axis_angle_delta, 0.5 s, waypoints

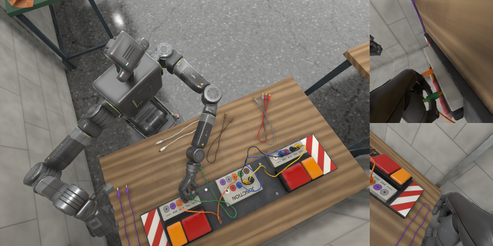R 422 -469 1042, 0 0 -100, 92 -38 0, 15, tips 17 26 107, 17 68 108, 6 43 74, -10 40 66, -22 39 59. L 626 -234 899, 87 -39 -29, 41 91 -1, 2, tips 18 -34 106, 19 -56 108, 7 -45 62, -10 -44 56, -22 -42 51. Base. Camera 557 -159 1781, -23 21 -95, 76 65 -4

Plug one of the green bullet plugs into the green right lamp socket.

right position: 0.0 0.0 0.0; rotation: -0.53 -0.85 0.01 0.1; gripper: 1.5; thumb: 0.0 -0.1 0.0; index: 0.0 0.0 0.0; middle: 0.0 0.0 0.0; ring: 0.0 0.0 0.0; little: 0.0 0.0 -0.1
left position: 0.0 0.0 -0.3; gripper: 0.0; thumb: 0.2 -2.0 -1.2; index: 0.5 1.9 -1.4; middle: 0.0 0.0 0.0; ring: 0.0 0.0 0.0; little: 0.0 0.0 0.0
base: 0.0 0.0 0.0
